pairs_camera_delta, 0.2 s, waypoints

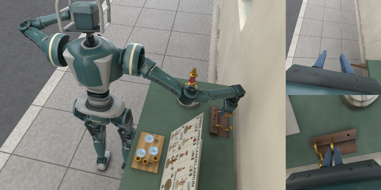R 487 108 1413, -15 61 78, 23 -74 63, 8. L -368 -473 1588, 24 11 97, 93 27 -26, 43. Base. Camera 1254, -2 -65 -76

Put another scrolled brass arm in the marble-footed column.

R: position x=-1 y=-7 z=-8 grip=-8 | L: position x=+0 y=+0 z=+0 | base forward=+0 left=+0 turn_left=+0.0
